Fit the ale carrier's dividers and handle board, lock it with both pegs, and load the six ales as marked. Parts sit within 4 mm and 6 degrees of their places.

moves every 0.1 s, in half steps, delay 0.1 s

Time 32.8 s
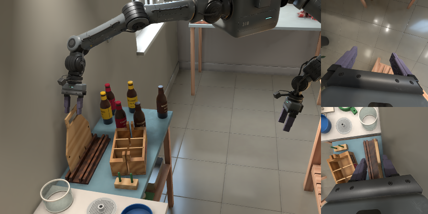C534 R396698546486588455402495522046e473604578 L635739554471594480514525596094e715652607

hold
hold
R498500499500500500460
R500500500500500500460
R500500500500500500460
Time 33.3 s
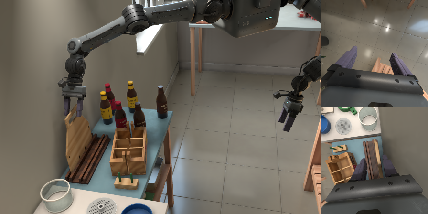C534 R396699545486588455402495522046e473606578 L635739554471594480514525596094e715652607

hold
hold
R500500500500500500467
hold
hold
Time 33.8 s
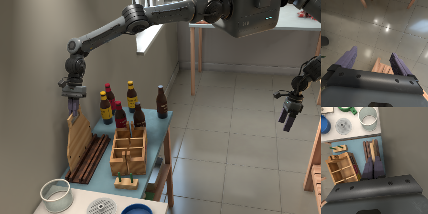C534 R396699545486588455402495522007e473606578 L635739554471594480514525596094e715652607

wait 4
R500482500
R500462500500502500500
R496448499499508502500
R497444497499518502500
R504440491498540499500
